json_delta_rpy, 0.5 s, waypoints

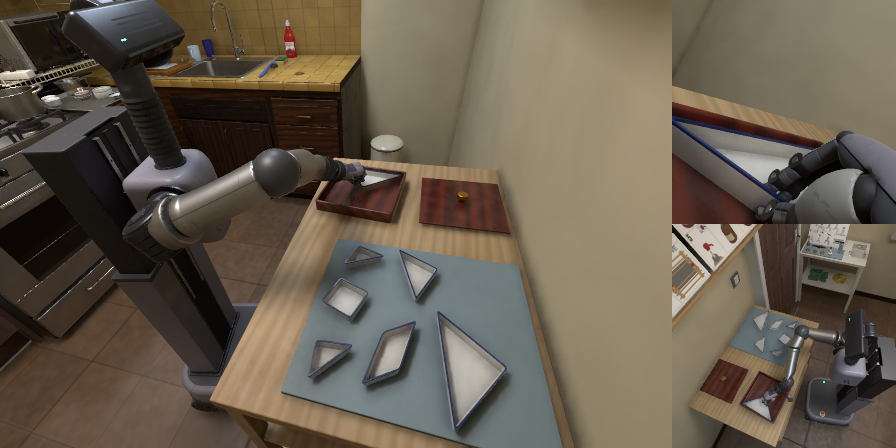R 483 250 24, 17 39 -90, 87 36 33, 0, tips 13 33 105, 20 45 106, 6 45 105, -9 35 47. Base. Camera 473 -599 577, -6 75 -66, 100 4 -5

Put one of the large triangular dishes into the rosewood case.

{"arm": {"position": {"x": 0.8, "y": -0.2, "z": -0.2}, "rotation": {"roll": 0.2, "pitch": 0.0, "yaw": -0.4}, "grip": 0.08, "thumb": {"thumb_x": -0.1, "thumb_y": -4.2, "thumb_z": 0.2}, "index": {"index_x": 0.6, "index_y": 3.6, "index_z": 0.0}, "middle": {"middle_x": 0.0, "middle_y": 3.8, "middle_z": 0.0}, "ring": {"ring_x": 0.0, "ring_y": 0.0, "ring_z": -0.1}}, "base": {"forward": -0.2, "left": 0.3, "turn_left": 0.0}}
